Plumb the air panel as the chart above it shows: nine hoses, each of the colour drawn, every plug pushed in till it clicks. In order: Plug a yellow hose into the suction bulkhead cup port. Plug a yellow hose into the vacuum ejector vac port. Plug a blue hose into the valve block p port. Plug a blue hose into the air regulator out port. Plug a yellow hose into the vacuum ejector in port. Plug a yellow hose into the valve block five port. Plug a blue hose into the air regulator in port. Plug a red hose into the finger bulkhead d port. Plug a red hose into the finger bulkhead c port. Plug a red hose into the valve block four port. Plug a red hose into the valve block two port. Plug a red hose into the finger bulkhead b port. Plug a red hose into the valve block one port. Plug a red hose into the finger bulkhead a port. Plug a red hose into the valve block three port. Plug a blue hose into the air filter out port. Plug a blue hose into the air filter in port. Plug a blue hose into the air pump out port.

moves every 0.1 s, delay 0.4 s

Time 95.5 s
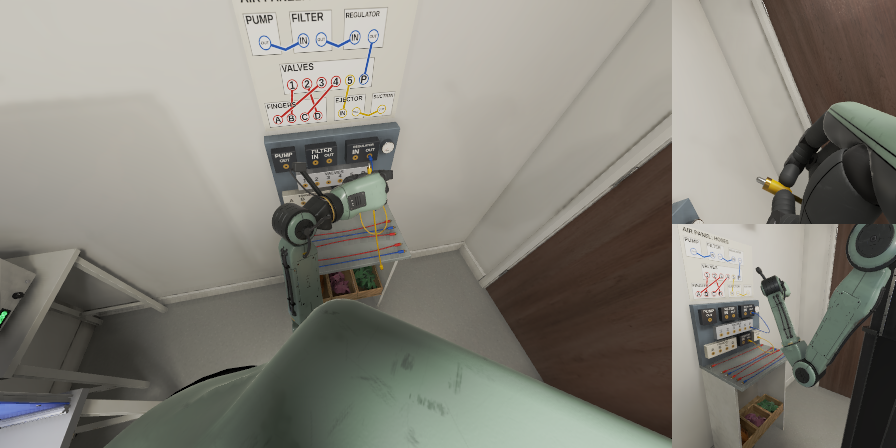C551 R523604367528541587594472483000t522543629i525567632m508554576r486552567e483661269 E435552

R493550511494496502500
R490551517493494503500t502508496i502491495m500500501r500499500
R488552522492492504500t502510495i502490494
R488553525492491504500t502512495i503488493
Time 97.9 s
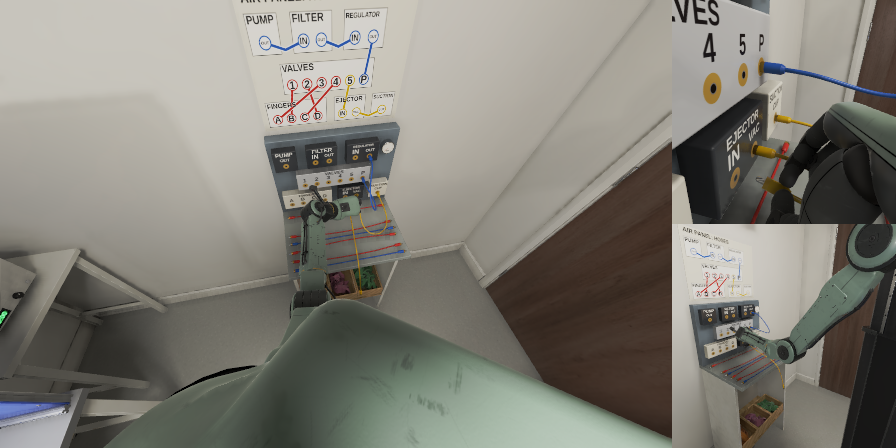C551 R514690423510582557597480513000t523543629i526567632m508554576r486552567e484647297 E435552

hold
hold
R499502504499495499500
R498503508498492499500
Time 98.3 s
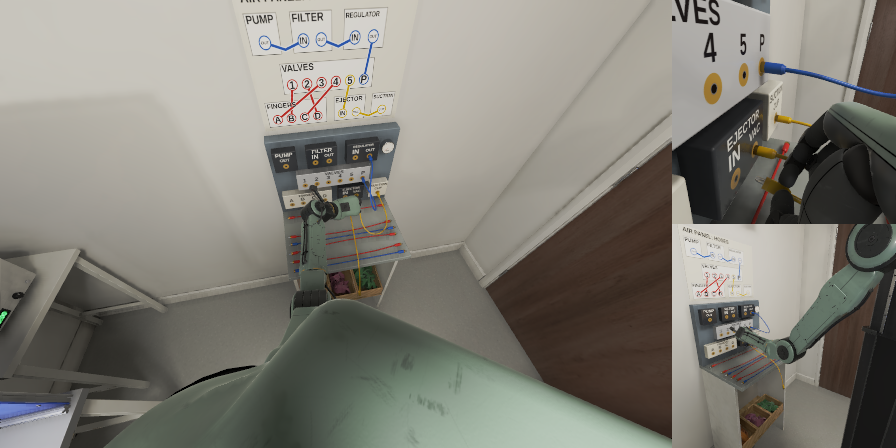C551 R514689423510581557597480513000t523543629i525567631m508554575r486552567e484647297 E435552

R498502510499494500500
R498500510500498500500m500500501r500499500
R498499508
R498499506
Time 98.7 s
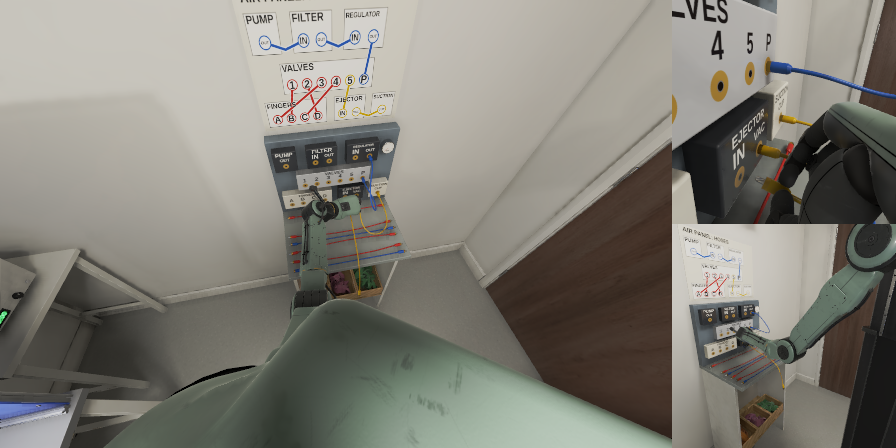C551 R514690425507582556596479519000t523543629i525567631m508554575r486552567e484647297 E435552

R499497503
R498494501t501509496i501492495
R497492501t501510495i501490494
R497493501t502512495i502488493
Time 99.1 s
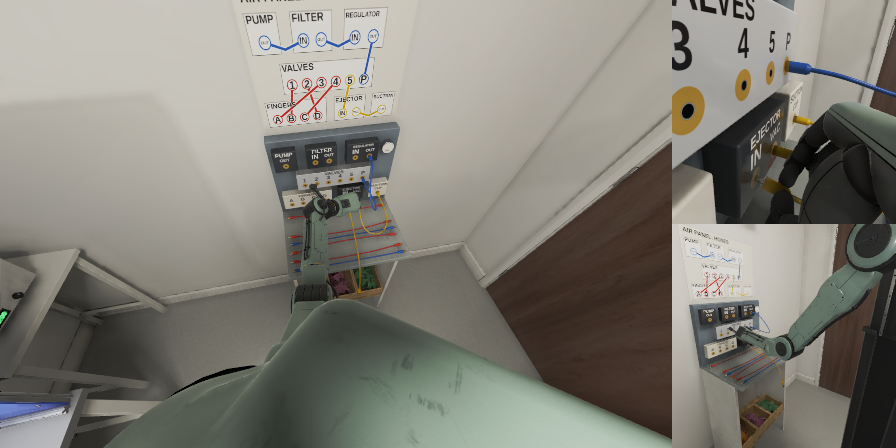C551 R513691428506582556596479521000t523542629i525567631m508554576r486552567e484644300 E435552

R498495502t503513494i503487492
Rt503515493i503486491
Rt503516491i503484489
Ri501483489
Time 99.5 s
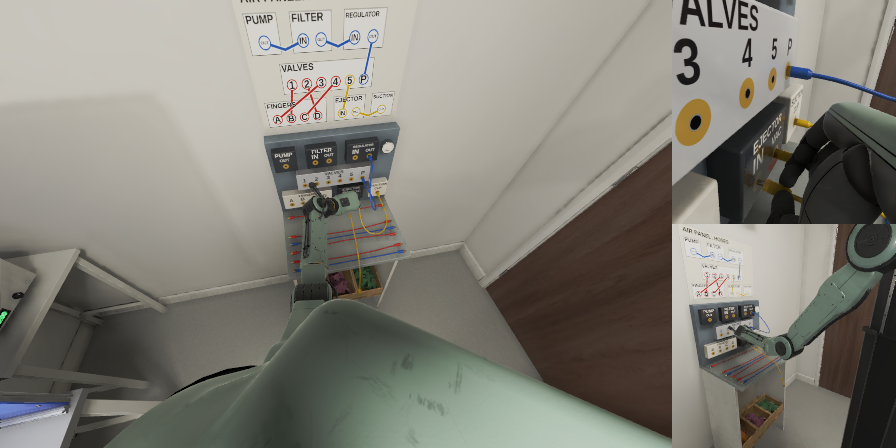C551 R512688428506583556596479521000t523543629i524567631m508554576r486552567e484644300 E435552

hold
Rt503515492i503485490
Rt503516491i504484489
R499498502t503521488i504480486r500500501
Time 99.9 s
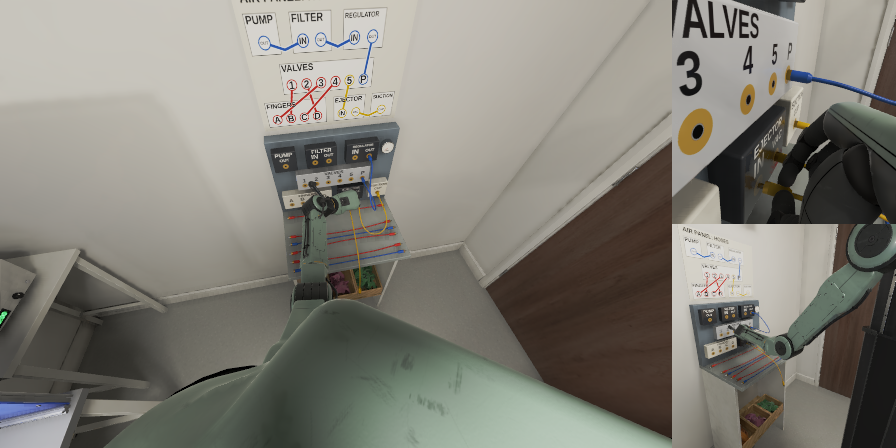C551 R512688429506582556596479521000t522543629i524567631m508554576r486552567e484644301 E435552

R496498504t504523486i504478484
R496497505
R496497507
R496497507
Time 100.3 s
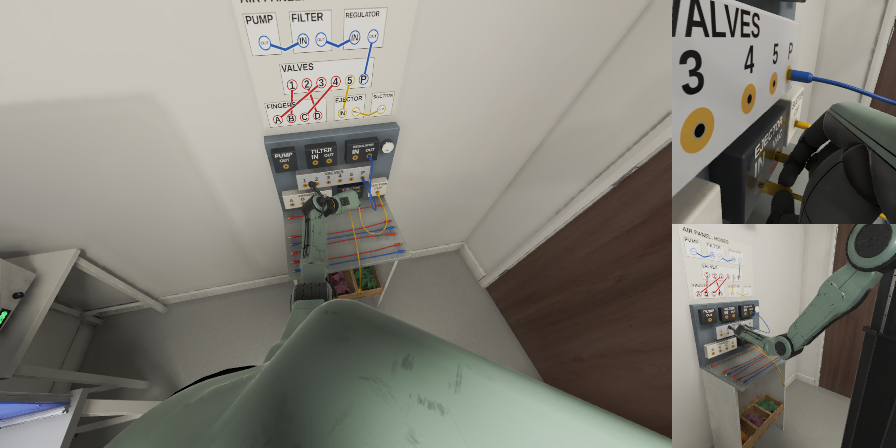C551 R512688429506583556596479521000t522543629i524567631m508554576r486551567e484644301 E435552

R496499507
hold
R497499505
R497498506
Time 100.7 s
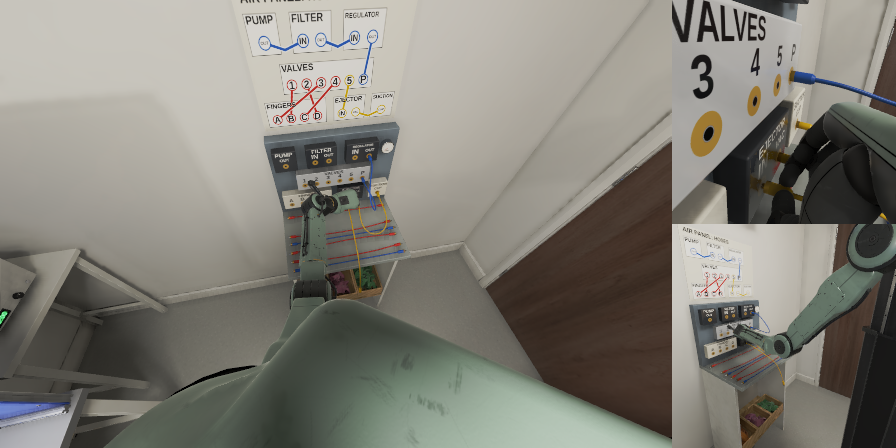C551 R511688430506583556596479520000t522543629i525567632m508554576r486552568e483643303 E435552

hold
R496498506
hold
R496498507
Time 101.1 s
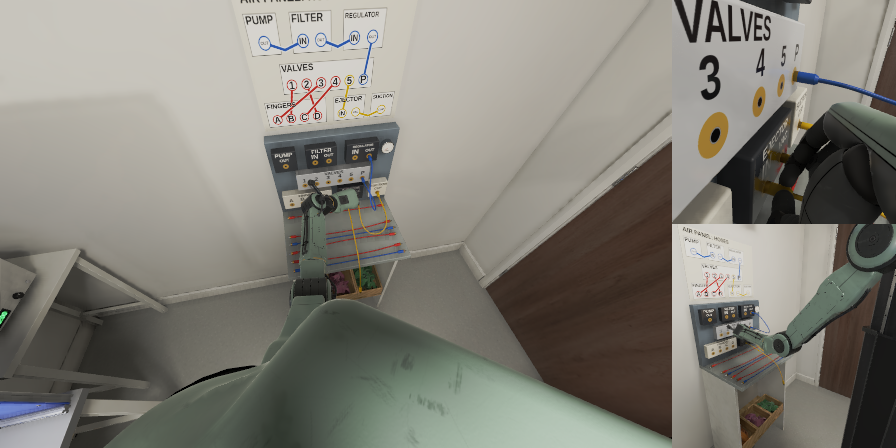C551 R511688431506583556596479520000t522543629i525567632m508554576r486552568e483642304 E435552

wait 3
R498500501t502515492i503485491
R497499501t500503499i500497499
R497498501t500499500i499500500
R497497501i500501500
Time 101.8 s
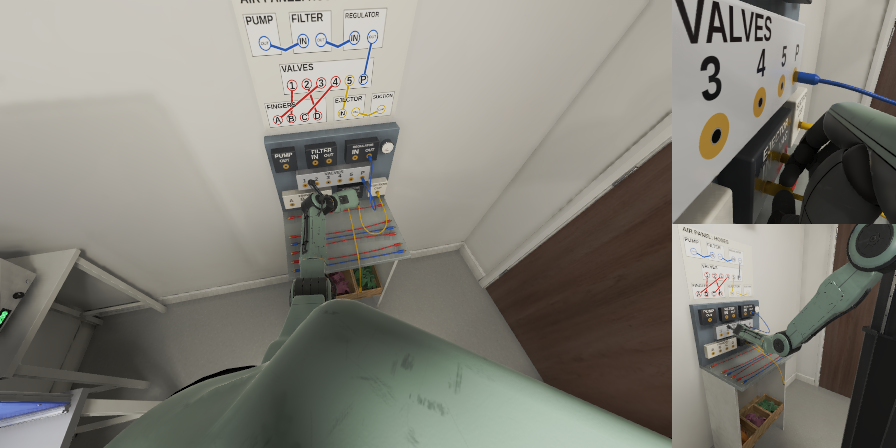C551 R512688431506583556596479520000t522543629i524567632m508554576r486552568e483642304 E435552

R499494499t500498500
R500488495t500498500i500500499
R502485490t500495500i499504499m500500501r500500501
R503485487t500495500i499506499m500499506r500498505
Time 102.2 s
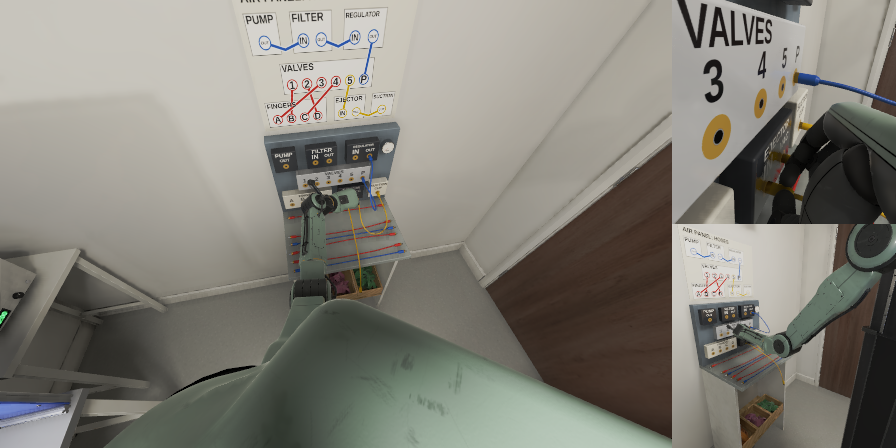C551 R511687431506582556596479521000t522543629i524569633m508554576r486552568e483643303 E435552

R502490491t500497500m500500507r500499506
R501497497m500500507r500499506
Rm500500507r500499506
Rm500499506r500498505
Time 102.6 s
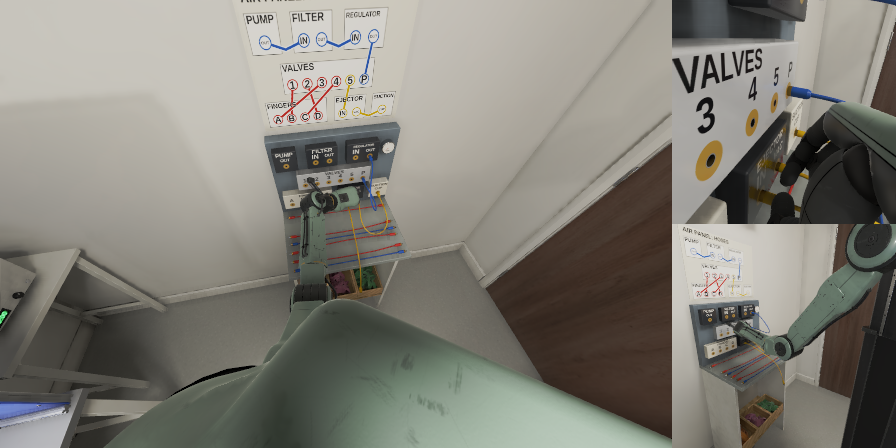C551 R512681427506582557596479521006t522539629i524573631m508554578r486551569e484646299 E435552

R500500497499499498500t500499500i500501500m500500503r500499504
R499498482496492492500t500498500i500502500m500500502
R499498466493484485500m500499501
R500498457492481481500
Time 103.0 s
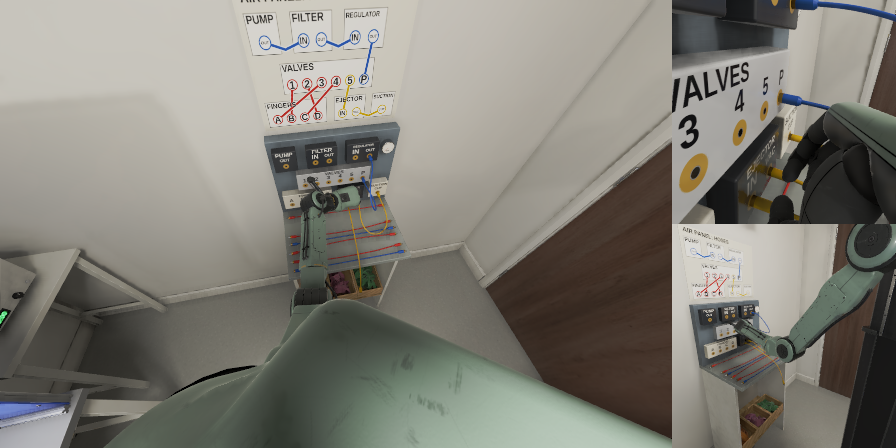C551 R512680426506582556596479521008t522538629i524575631m508553587r486549578e484646298 E435552

R500498453491479478500
R499499452491478477500
R499499453491478478500
R499499454491479479500
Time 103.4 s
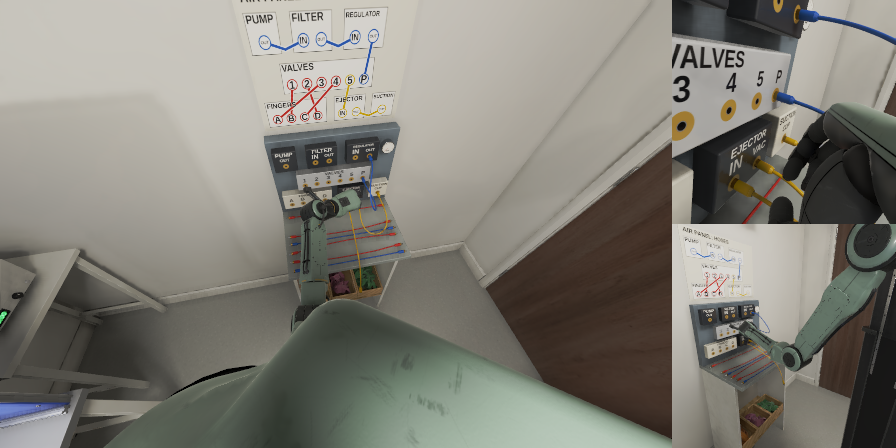C551 R512680414512586550584464541010t522536629i524577631m508552589r486549580e485655284 E435552

R499499455491480479500
R499499456491481480500
R499499458491481481500
R499500459491481481500
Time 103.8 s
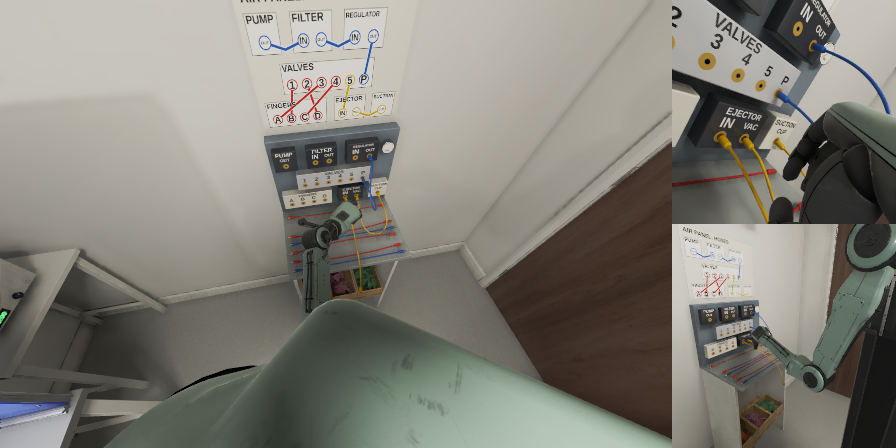C551 R512679393525586544551450570010t522536629i524577631m508552589r486549580e486664260 E435552

R500500461492482482500
R499501462492483483500
R499505465492483483500
R499509470492483483500
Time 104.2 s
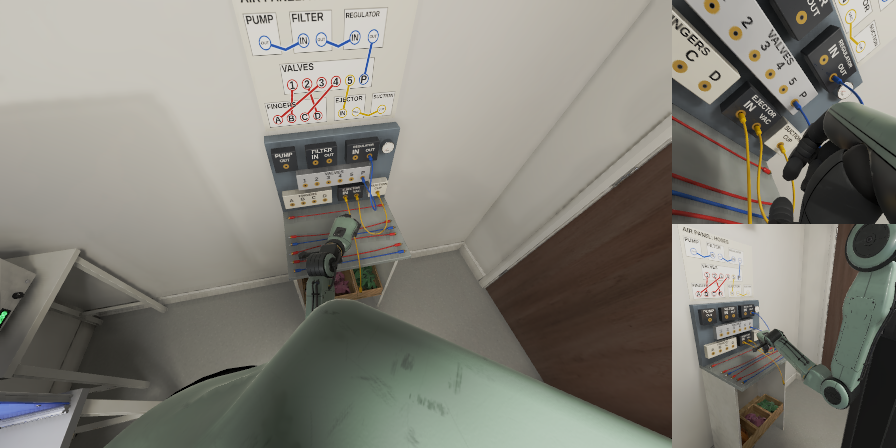C551 R512678374539583541512451586010t522536629i524577631m508552589r486549580e486667240 E435552

R500512472492484483500
R500518476492484483500
R499525481492483483500
R499529483492483483500
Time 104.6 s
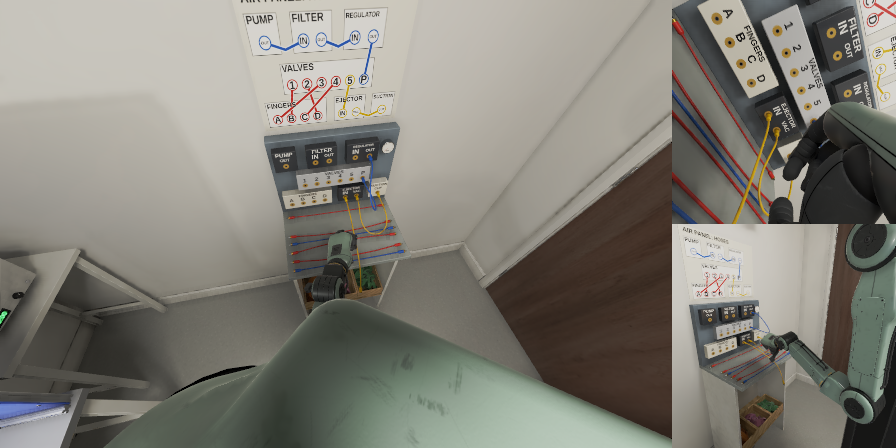C551 R511680359549576543478463590010t522536629i524577631m508552589r486549580e485666224 E435552

R500534487492483483500
R500539491492483483500
R500542493492483483500
R499545493492482482500
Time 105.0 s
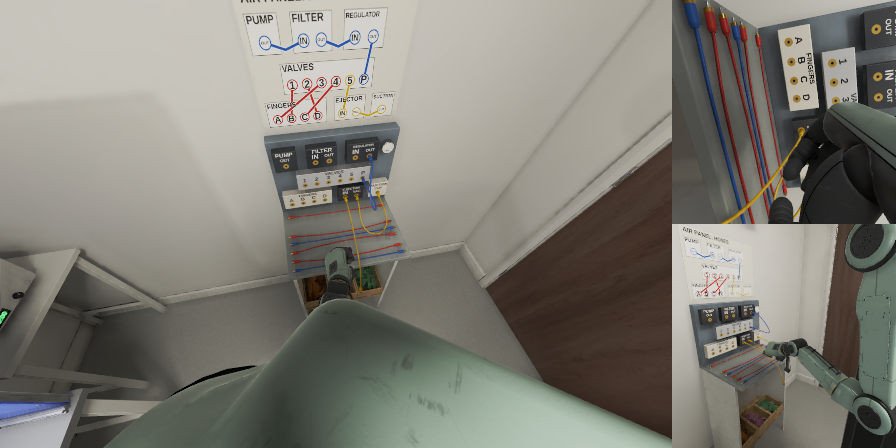C551 R511690350556568548448484584010t522536629i524577631m508552589r486549580e482664215 E435552

R500546493492481481500
R500535494493485485500
R500516497
hold
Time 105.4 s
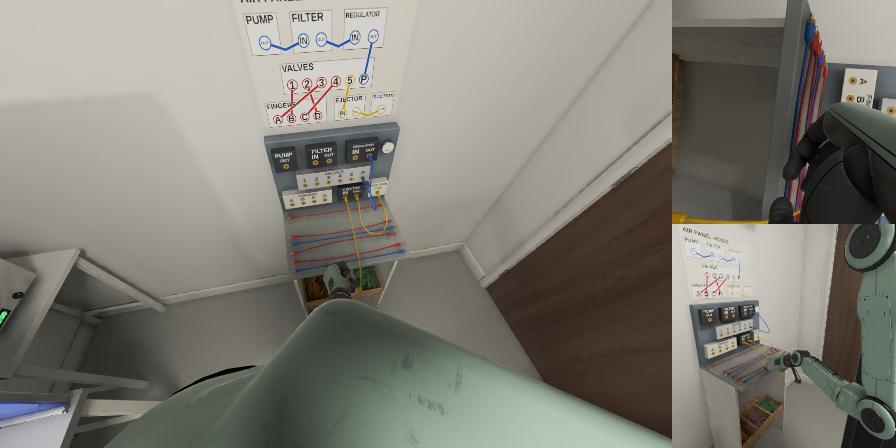C551 R511708347559558555427510568010t522536629i524577631m508552589r486549580e480664214 E435552

R500499500
hold
R504502499500498500500
R513507498502496500500
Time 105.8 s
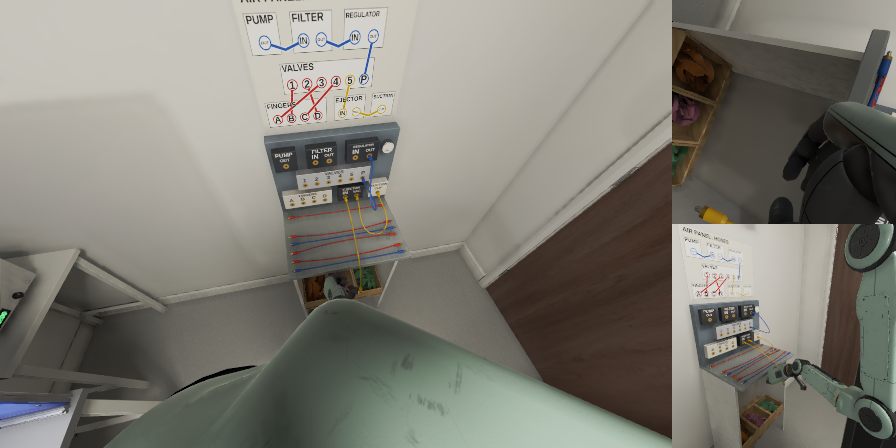C551 R511717345559554560421524556010t522536629i524577631m508552589r486549580e480664214 E435552

R519510497503494501500
R522511496504493501500
R524512496504493501500
R521511497503493501500
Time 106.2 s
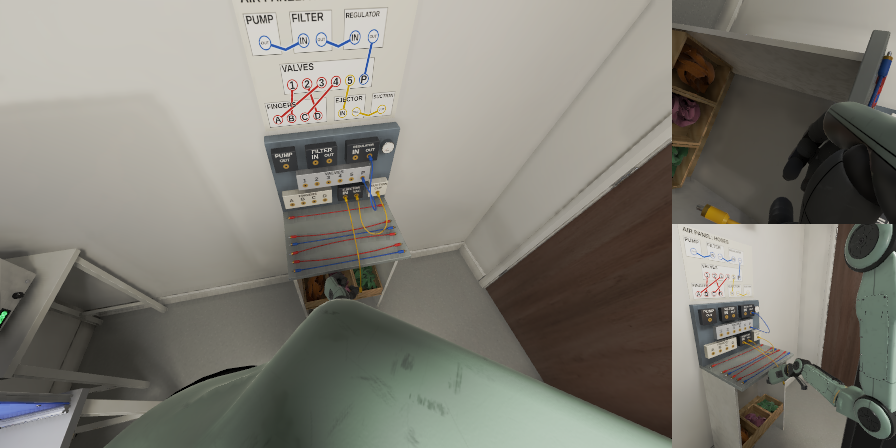C551 R514718345557554562419523554010t522536629i524577631m508552589r486549580e479664215 E435552

R512505499502496500500
hold
R500500500
hold
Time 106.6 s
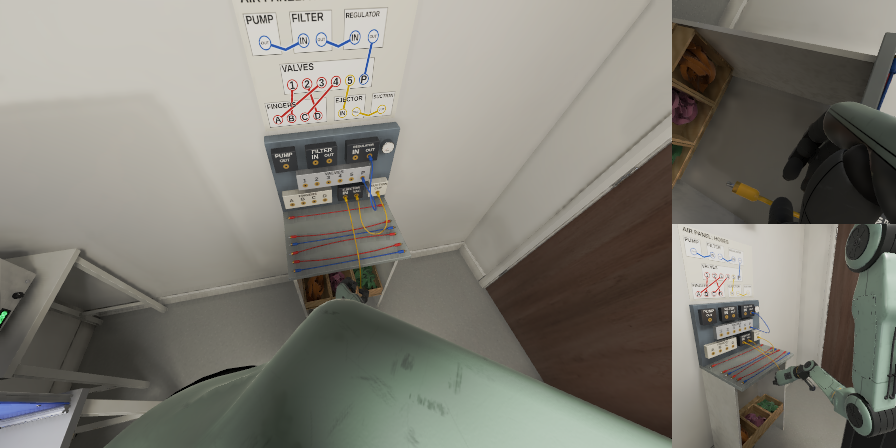C551 R523723344549551571413519546010t522536629i524577631m508552589r486549580e476665222 E435552

R500502502
R502506507498500501500
R503509510497500502500
R503510510497500502500
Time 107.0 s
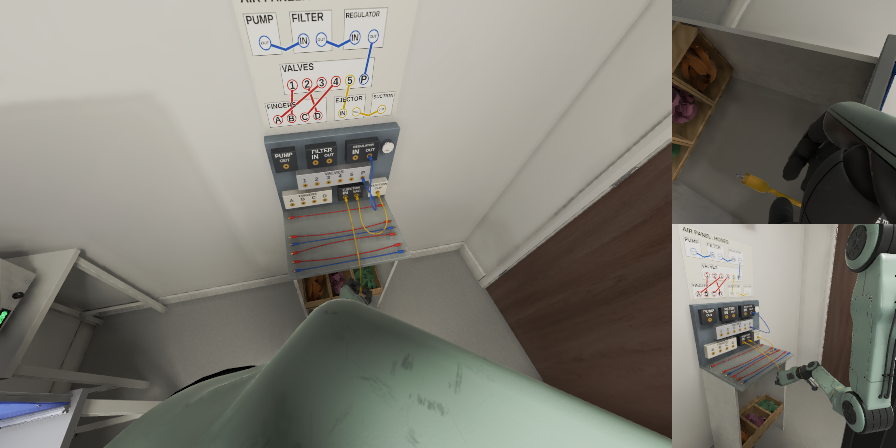C551 R524723344548550572413519545010t522536629i524577631m508552589r486549580e476665222 E435552

R502511507
R502511503499500500500
R501510499499500500500
R501506499
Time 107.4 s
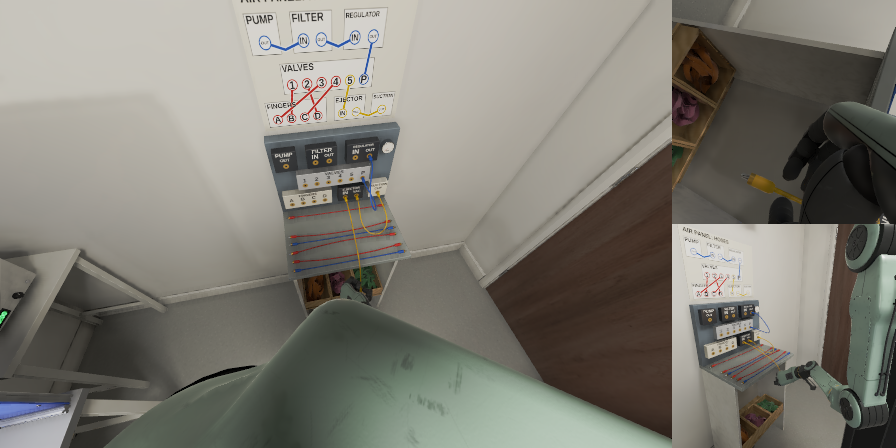C551 R525727347547553570413518545010t522536629i524577631m508552589r486549580e479666226 E435552

hold
hold
Rt500501500i500499500
Rt500504500i500495500
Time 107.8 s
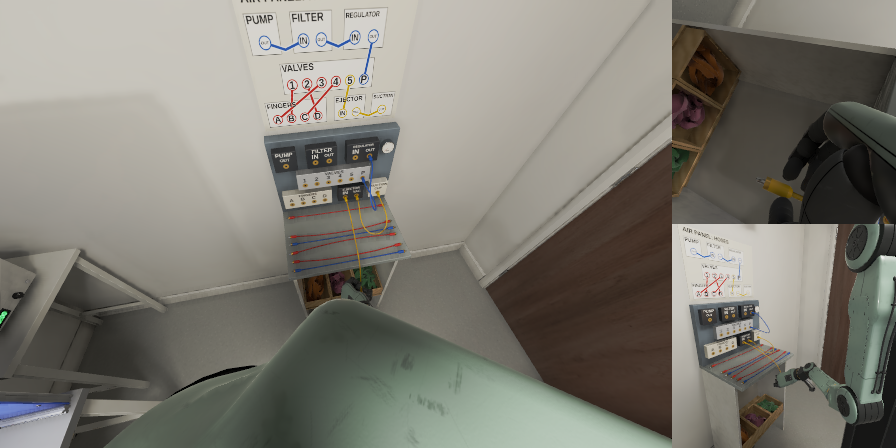C551 R525731348547554570413519545010t522536629i524577631m508552589r486549580e480666228 E435552

Rt500505500i500494500
Ri501494500
Ri501494500
Ri501494500
Rt500498499i500498499
Rt501505497i501494496m500500498r500500498
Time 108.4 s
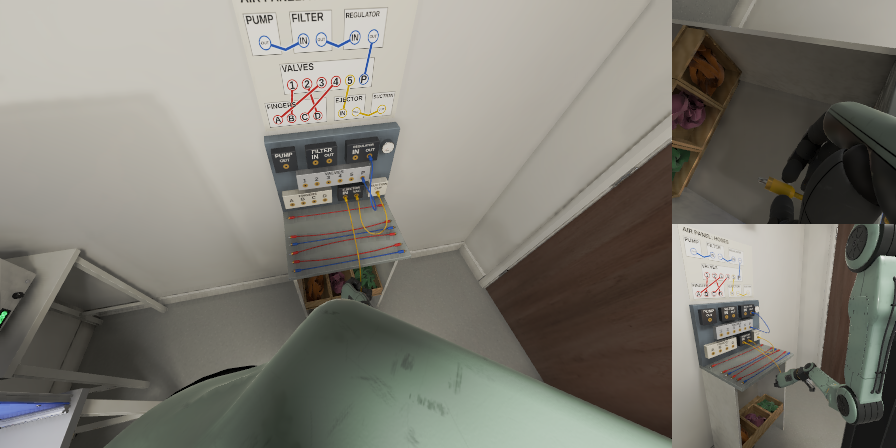C551 R525731348547554569412519545003t522540629i524572631m508552589r486549580e480666228 E435552

Rt502512494i502490493m500500496r500500496
Rt502515492i503487492
Rt502514493m500500496r500500496
Rt502515494i501486493m500500496r500500497
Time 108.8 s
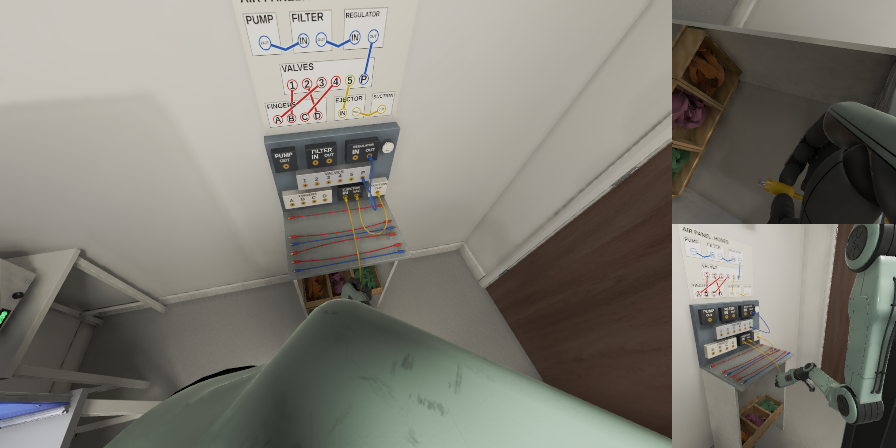C551 R525731348547554569412519545002t522539629i525568631m508552589r486549580e480666228 E435552

Rm500500496r500500497
Rm500500496r500501497
Rt504514493m500500496r500501497
hold
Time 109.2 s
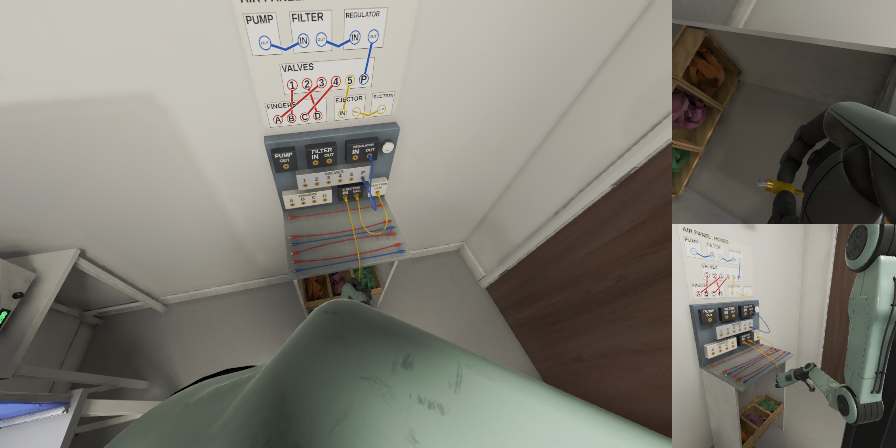C551 R525731348547554569413519545000t521542627i530566630m508552584r486549575e480666228 E435552

Rt505514493i498486491m500501497r500501497
hold
hold
R500495499m500501499r500501499
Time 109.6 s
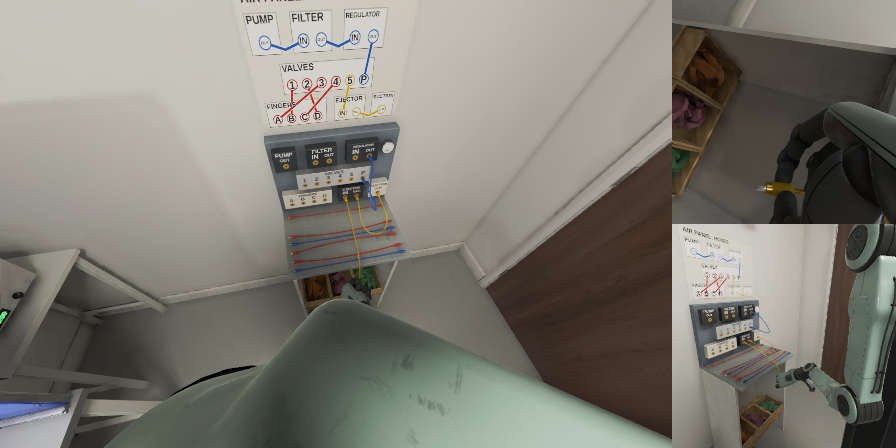C551 R525731348547554569412519545000t521543627i530566630m508552579r486550571e480666228 E435552

R500488498
R501480497
R501475497
R501480497
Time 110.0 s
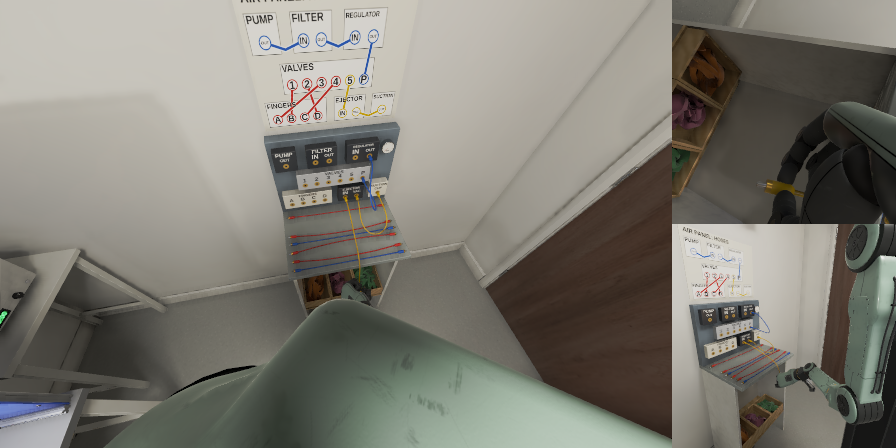C551 R525731348547554569412519545000t522542628i527566630m508553576r486551568e480666228 E435552

hold
hold
hold
hold
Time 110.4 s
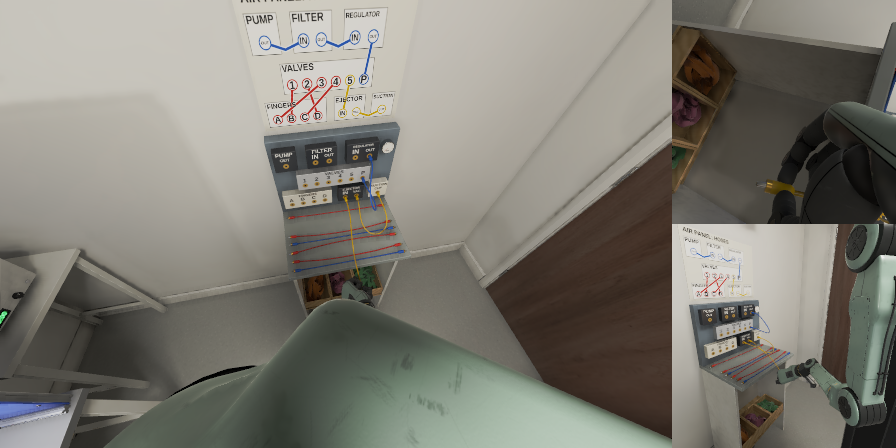C551 R526722346547554570412519545000t522542628i527566630m508554576r486551568e478666226 E435552

R499486502496503506500
R499473504492507511500
R501468504490510513500t505515493
R501469504490511514500
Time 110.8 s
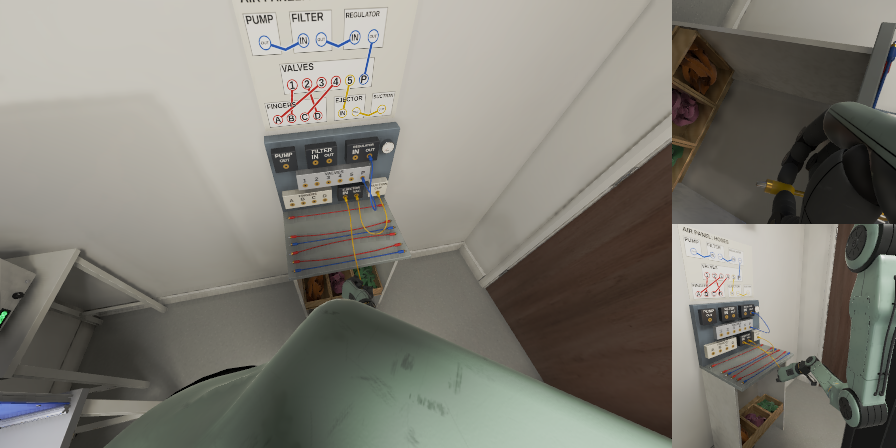C551 R526721346547554569413519545000t522542628i527566630m508554576r486551568e478666226 E435552

R501468508489511516500
R501467511488512519500
R502467513487513521500
R502467516485514524500
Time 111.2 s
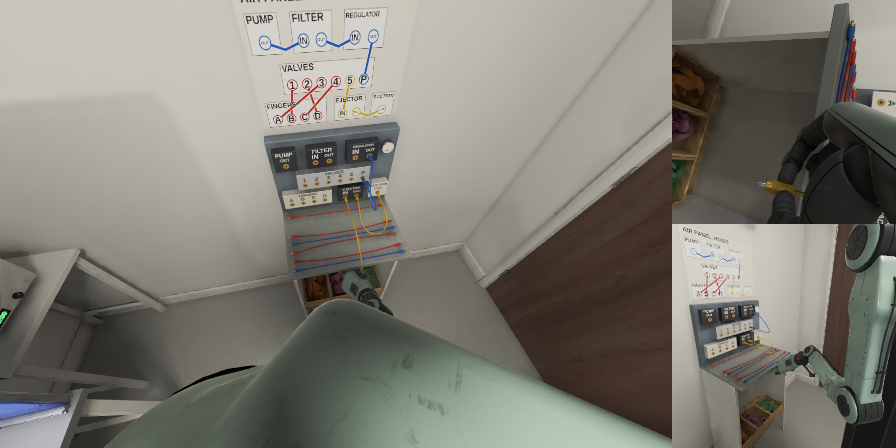C551 R525709347544571555416509554000t523542628i527566630m508554576r486551568e481666230 E435552

R503466519484515526500
R503466521484516528500
R503466523483516530500
R503466523485518530500
